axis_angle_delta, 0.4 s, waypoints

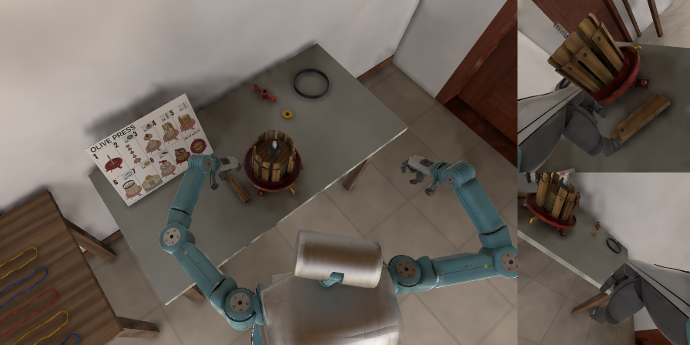R 460 -440 945, 0 1 -100, 96 27 0, 19, tips 15 23 124, 15 71 126, 6 44 74. L 659 196 806, 0 0 -100, -42 91 0, 31, tips 15 -15 124, 15 -78 125, 6 -43 74. Base. Camera 33 221 2107, 42 -10 -90, -20 -98 1

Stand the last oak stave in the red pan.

right position: 0.0 0.0 0.0; gripper: 2.0; thumb: 0.0 0.0 0.0; index: 0.0 -0.1 0.0; middle: -0.1 0.0 -0.1
left position: 0.0 0.0 -2.1; rotation: 0.07 -0.93 0.36 0.1; gripper: 2.5; thumb: 0.0 -0.3 0.0; index: 0.0 0.3 0.0; middle: 0.0 0.0 -0.1
base: 0.0 0.0 0.0
